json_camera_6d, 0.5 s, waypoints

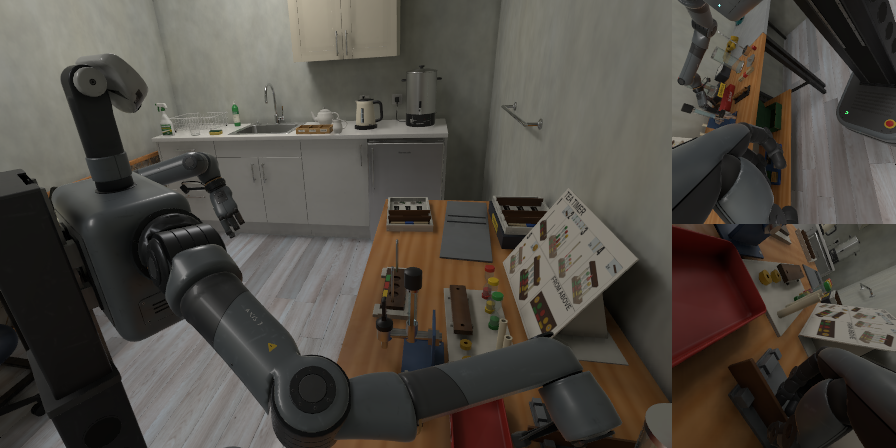R 412 362 657, 48 82 31, 14 -42 89, 15, tips 16 31 124, 25 63 125, 6 62 125, -13 40 67. L -322 19 1203, 27 74 62, -43 -48 76, 25, tips 18 -18 107, 27 -75 109, 6 -44 75, -13 -40 67. Base. Camera 662, -6 -91 -41
{"right": {"position": [0.412, 0.362, 0.657], "rotation": [-0.866, 0.384, 0.320, 0.142, -0.425, 0.894], "gripper": 0.015, "thumb": [0.016, 0.031, 0.124], "index": [0.025, 0.063, 0.125], "middle": [0.006, 0.062, 0.125], "ring": [-0.013, 0.040, 0.067]}, "left": {"position": [-0.322, 0.019, 1.203], "rotation": [-0.861, 0.474, -0.186, -0.430, -0.482, 0.763], "gripper": 0.025, "thumb": [0.018, -0.018, 0.107], "index": [0.027, -0.075, 0.109], "middle": [0.006, -0.044, 0.075], "ring": [-0.013, -0.040, 0.067]}, "base": [0.000, 0.000, 0.000]}

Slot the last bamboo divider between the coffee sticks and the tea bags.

{"right": {"position": [0.412, 0.362, 0.657], "rotation": [-0.866, 0.384, 0.320, 0.142, -0.425, 0.894], "gripper": 0.000, "thumb": [0.017, 0.039, 0.124], "index": [0.024, 0.051, 0.124], "middle": [0.006, 0.053, 0.125], "ring": [-0.013, 0.040, 0.067]}, "left": {"position": [-0.321, 0.019, 1.203], "rotation": [-0.861, 0.473, -0.186, -0.430, -0.482, 0.763], "gripper": 0.025, "thumb": [0.018, -0.018, 0.107], "index": [0.027, -0.075, 0.109], "middle": [0.006, -0.044, 0.075], "ring": [-0.013, -0.040, 0.067]}, "base": [0.000, 0.000, 0.000]}
